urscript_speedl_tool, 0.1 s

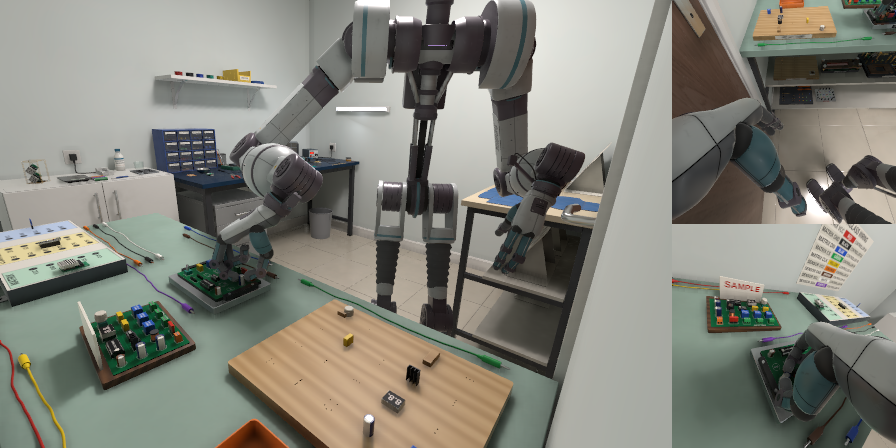R -197 344 656, -1 99 -16, -100 -2 -5, 1, tips 24 43 134, 27 74 135, 8 55 78. L 448 326 838, -22 88 42, 33 -34 88, 119, tips 21 14 152, 30 -130 154, 6 -130 154. Base. Camera 376, 1 31 95, 100 -2 0

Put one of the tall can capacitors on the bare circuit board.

speedl(in_tool([0.000, 0.000, 0.000, 0.00, 0.00, 0.00]), a=5) # right
rq_move(249) # right
set_thumb([0.003, -0.011, 0.001]) # right
set_index([0.000, 0.000, 0.000]) # right
set_middle([0.000, 0.000, 0.000]) # right
speedl(in_tool([0.000, 0.000, 0.000, 0.00, 0.00, 0.00]), a=5) # left
rq_move(0) # left
set_thumb([0.000, 0.000, 0.000]) # left
set_index([0.000, 0.000, 0.000]) # left
set_middle([0.000, 0.000, 0.000]) # left
set_base([0.000, 0.000, 0.00])
